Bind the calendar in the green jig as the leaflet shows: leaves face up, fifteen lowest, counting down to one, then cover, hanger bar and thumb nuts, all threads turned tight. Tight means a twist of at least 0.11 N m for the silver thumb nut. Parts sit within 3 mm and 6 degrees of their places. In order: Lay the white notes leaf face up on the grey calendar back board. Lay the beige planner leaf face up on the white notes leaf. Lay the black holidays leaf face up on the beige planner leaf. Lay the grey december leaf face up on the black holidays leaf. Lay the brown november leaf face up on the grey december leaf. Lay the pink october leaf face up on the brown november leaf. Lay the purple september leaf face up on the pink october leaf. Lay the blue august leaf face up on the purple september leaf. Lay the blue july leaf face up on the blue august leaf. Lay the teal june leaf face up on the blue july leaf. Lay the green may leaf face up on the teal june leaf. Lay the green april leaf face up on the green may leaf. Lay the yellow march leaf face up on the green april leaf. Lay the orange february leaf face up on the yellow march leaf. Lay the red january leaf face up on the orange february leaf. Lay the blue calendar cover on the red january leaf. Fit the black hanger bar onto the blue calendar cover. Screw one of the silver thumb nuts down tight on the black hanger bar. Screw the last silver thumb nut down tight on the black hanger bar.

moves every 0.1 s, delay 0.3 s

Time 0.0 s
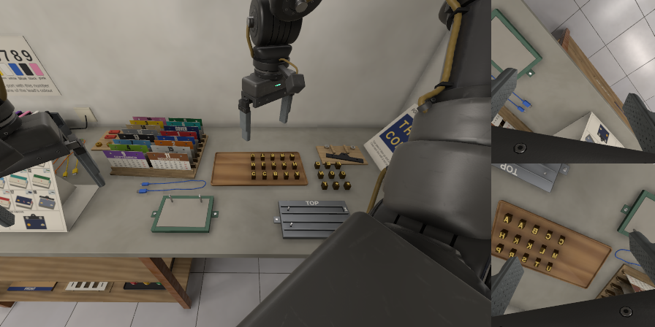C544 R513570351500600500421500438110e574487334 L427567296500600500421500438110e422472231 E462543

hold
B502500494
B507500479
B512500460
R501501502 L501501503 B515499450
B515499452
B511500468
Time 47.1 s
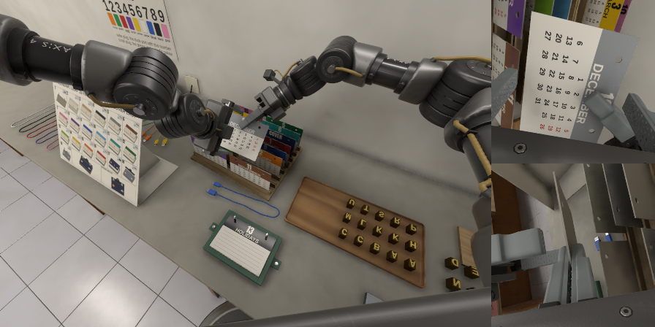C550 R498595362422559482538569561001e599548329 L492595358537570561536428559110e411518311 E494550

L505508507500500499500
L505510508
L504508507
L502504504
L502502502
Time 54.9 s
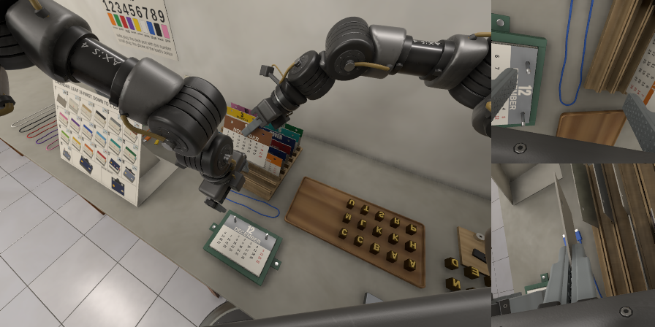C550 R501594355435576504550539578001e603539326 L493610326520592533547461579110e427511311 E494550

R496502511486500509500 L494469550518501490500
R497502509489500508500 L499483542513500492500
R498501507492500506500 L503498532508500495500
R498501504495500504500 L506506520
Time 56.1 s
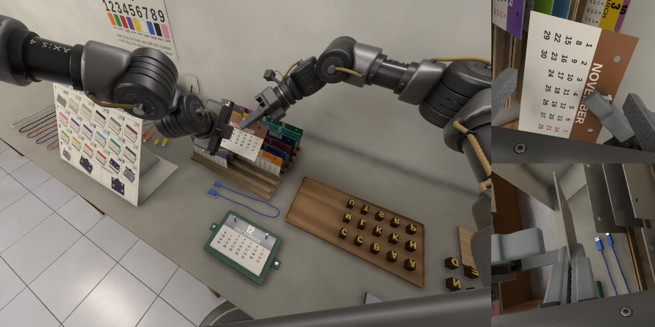C550 R498595362421559482538570561001e599549329 L492595358537570561536428559110e411518311 E494550

L505511507
L504508506e505504503
L503504504
L502502502
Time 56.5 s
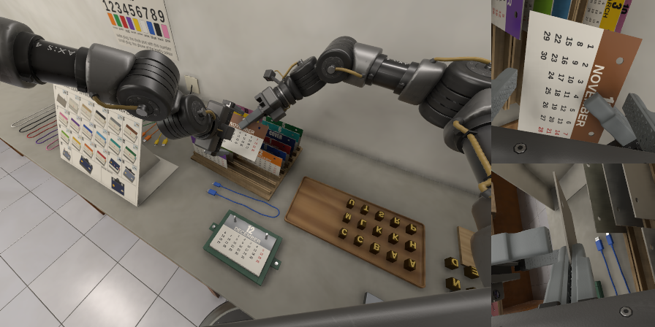C550 R498595362421559482538570561001e599549329 L493598360538570561537428559110e411521312 E494550

hold
hold
hold
L499500500500500500487
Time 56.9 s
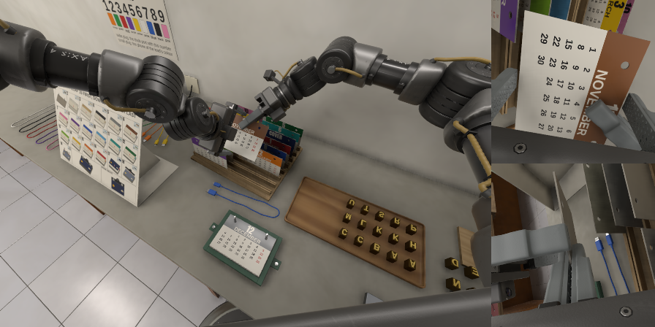C550 R498595362421559482538570561001e599549329 L494599361538570561537428559110e413521313 E494550

hold
hold
hold
hold
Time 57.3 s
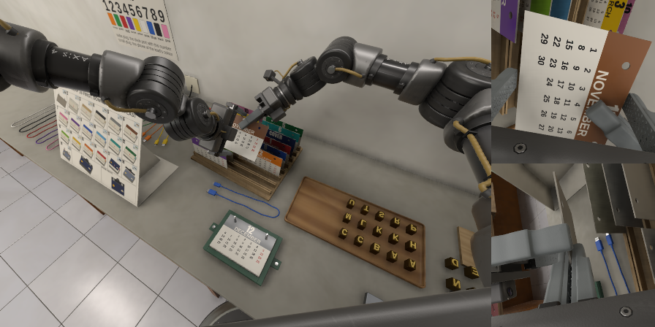C550 R498595362421559482538570561001e599549329 L494600361538570561537428559105e412521312 E494550

hold
R500500500500499500519 L500500500500500500504
hold
hold
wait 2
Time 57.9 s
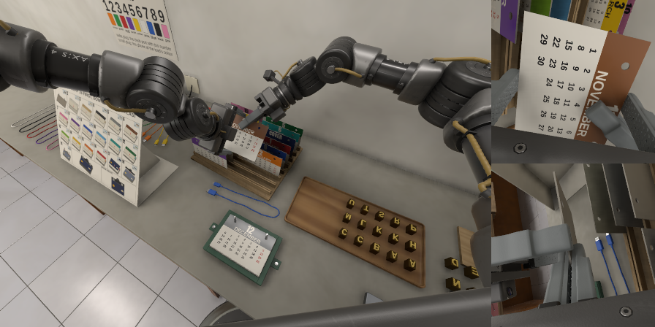C550 R498595362421559481537570561006e598549329 L494600361538570561537428559104e413521313 E494550

hold
R506496501 L498504495
R515489504 L494512487499500500500
R523484513503501498500 L492519473496499502500
R524485526507501496500 L494520459491499505500
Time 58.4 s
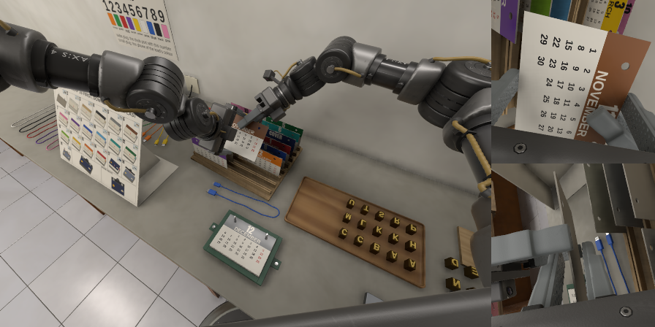C550 R498595362421559481537570561020e599548329 L494600361538570561537428559104e412522312 E494550

R518492538512501493500 L497517449487500508500e524481499
R507503544514500491500 L500514445485500510500e533477499
R498511547516500489500 L501514443483499511500e537477498
R493514547517501489500 L501513443483499511500e537482498
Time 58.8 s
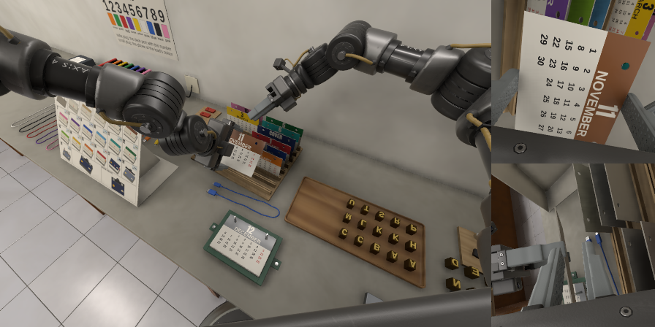C550 R507590371424564487541563566020e599541328 L492607347534577554540436566104e415521313 E494550

R492515547517501489500 L500512443483499511500e535485498
R493514547517501490500 L501510443483499510500e533489498
R493514547517501490500 L502511442483499510500e533492498
R493515548517501489500 L501511442483499510500e533495498
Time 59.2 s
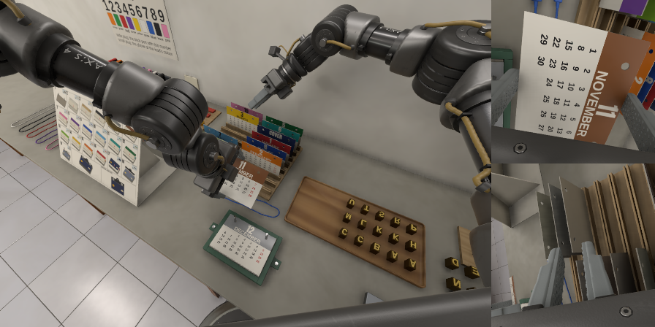C550 R506594390434575502548541577020e584535331 L492612325522591536547458578104e429513312 E494550

R493517548517501489500 L501512443483499510500e533501499
R493521547517502490500 L501514444483499510500e532506501
R494525538514501492500 L501519453485500509500e529513503
R496526525509501494500 L501521468490500506500
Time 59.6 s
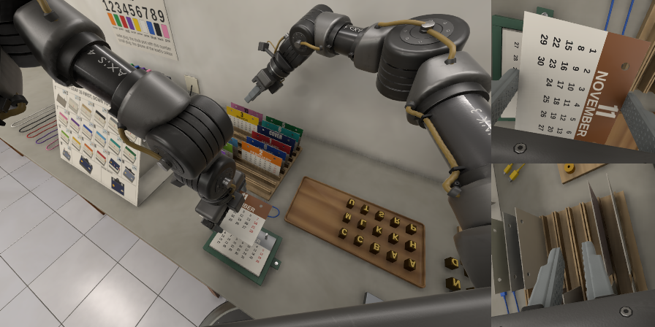C550 R503600408445581519553516583020e565537334 L492617303509598515549482585104e441511312 E494550

R498523513505501497500 L501520483495500503500
R498517505 L501514493498500501500
R499509502 L500508498
L500503500
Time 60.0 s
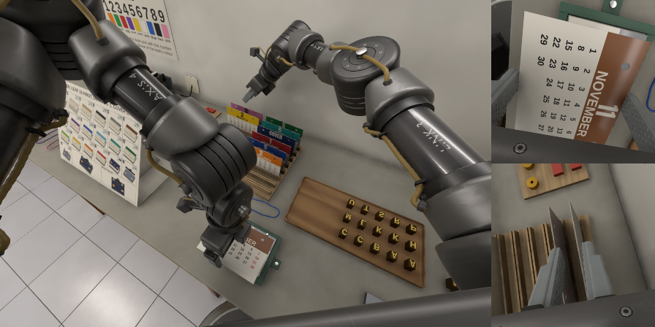C550 R502609419452582530554501584020e552545334 L493624289500600501550499587104e451517313 E494550

hold
hold
hold
R500508499501500499500 L504502509
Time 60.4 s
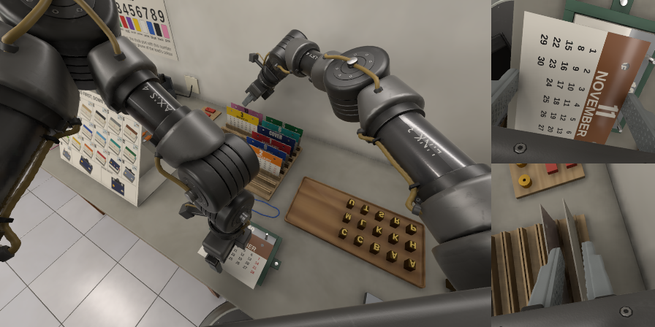C550 R502611420452582531555500584020e552547334 L493626289500600500550500587104e452519314 E494550

R499516498 L508504517
R499526498501500499500 L509506522
R500527501 L508506521
R501525500 L506507515
R500516500 L504507507
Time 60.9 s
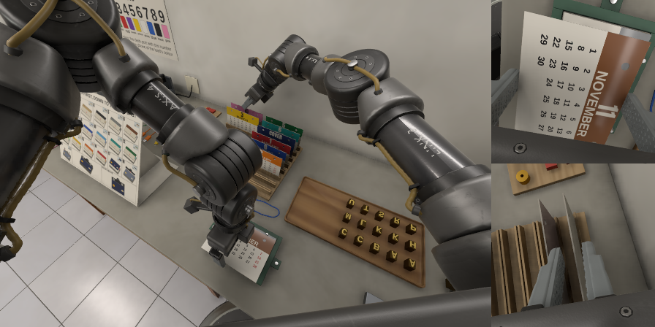C550 R501616419453582532555499584020e552550334 L495628294500600500550500587104e451521314 E494550

R500510499 L501507501500500499500
R500505499500500500480 L500506500
L499506500
R499501500 L500508500
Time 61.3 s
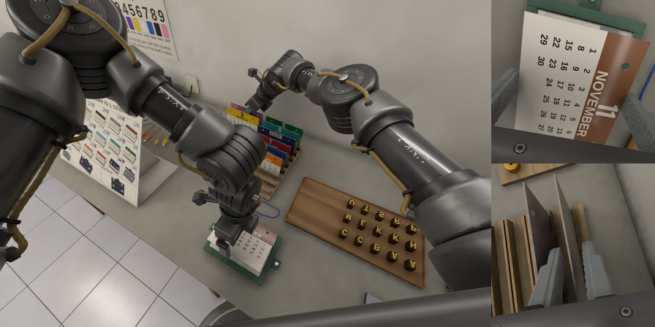C550 R501624419453582532555498584020e551555334 L497631298500600500550500587104e451524315 E494550

L500511500
L501514500
L500515500
L500515500
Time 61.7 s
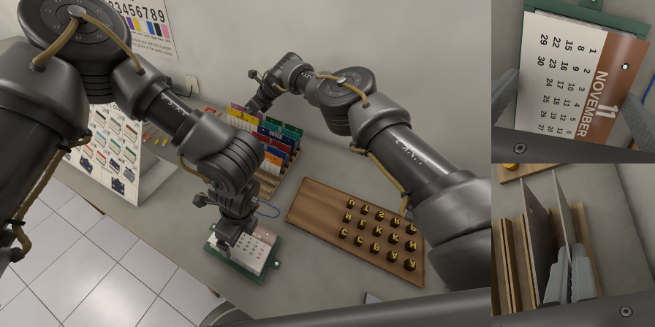C550 R502625419453582532555498584001e551556334 L497634298500600500550500587104e451527316 E494550

L500510500
L500505500500500500510
R500494500
R500486500
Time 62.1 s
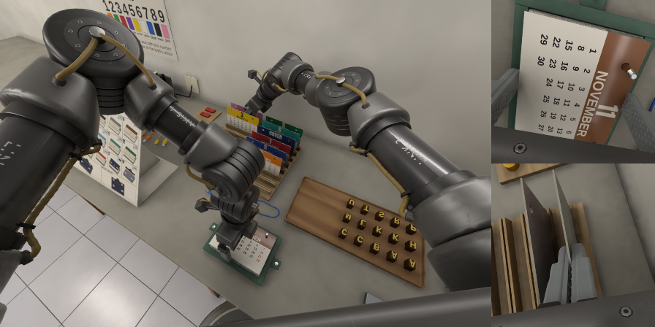C550 R502625419453582532555498584001e551556334 L497639298501600500550500587104e452532317 E494550

R500470500
R500458499
R500450499
R500450499 L500498499
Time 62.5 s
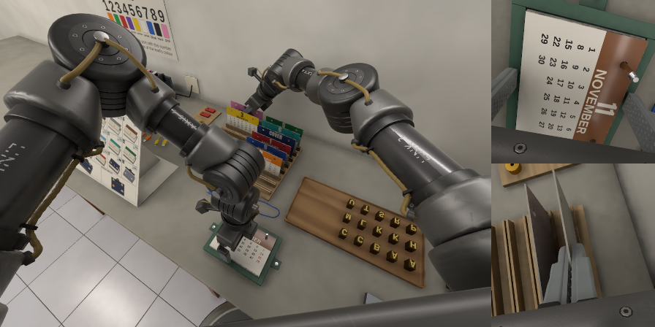C550 R502620419453582532555499584001e552552334 L497640298500600500550500587110e452532317 E494550

R500451497499499500500 L500491499e502490497
R499455492497499501500 L499481501501500500500e499479495
R499469478493500504500 L499466508503500498500
R498484465489500507500 L498455518506500496500
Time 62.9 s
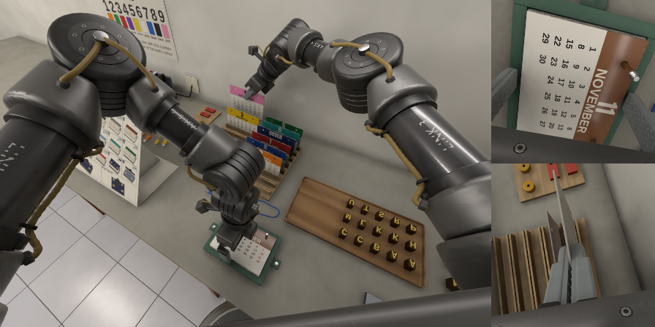C550 R501601419453582532554499584001e554539333 L497639298500600500550500587110e452531317 E494550

R498496458486499509500 L496455532511500494500
R497501458485499510500 L495463543515501492500
R497503457485499510500 L494468550518501490500
R497504457485499509500 L493468552518501489500e463482493
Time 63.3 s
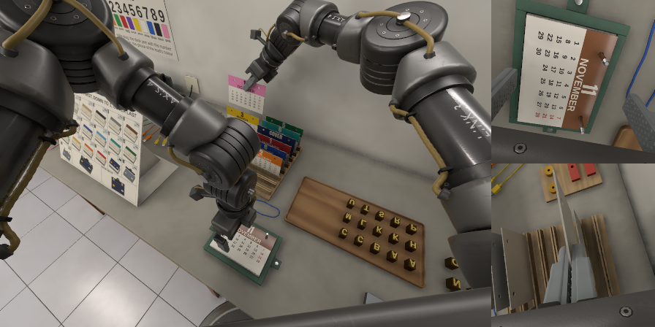C550 R501592408446581522554513583001e564531333 L496623304505600508550491586110e446518314 E494550

R497503456485499509500 L493467551518500489500e462485492
R497503456485499510500 L493467550518500489500e462490493
R497503456485499510500 L494468549518501489500e462495493
R498503457485499509500 L493467551518501490500e462500494
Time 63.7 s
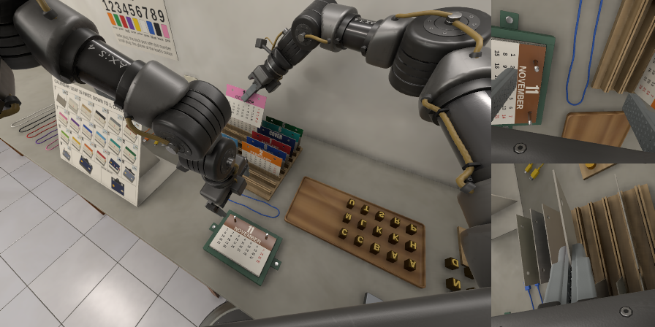C550 R500593391436577506550535579001e579534332 L494611324519593531547464580110e431510311 E494550

R498504457484499509500 L494467552518501490500e462506495
R498503459485499509500 L495469549517500490500e464511497
R498502465488499508500 L498483541513500492500e477515501
R498501474491500506500 L503497531509500495500
